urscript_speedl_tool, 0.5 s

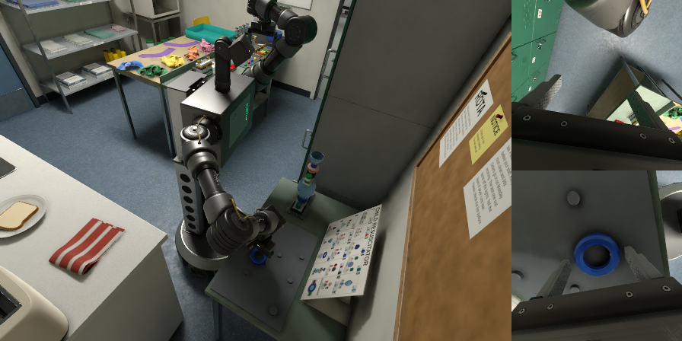R 109 1028 545, 0 100 0, -76 0 65, 89. L 68 445 1336, 0 99 16, -97 -4 24, 110. Base. Camera 1807, 6 69 72, 100 -9 0

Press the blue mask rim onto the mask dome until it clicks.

speedl(in_tool([0.000, -0.001, 0.017, 0.00, 0.00, 0.00]), a=5) # right
rq_move(50) # right
speedl(in_tool([0.000, 0.000, 0.000, 0.00, 0.00, 0.00]), a=5) # left
rq_move(0) # left
set_base([0.000, 0.000, 0.000])
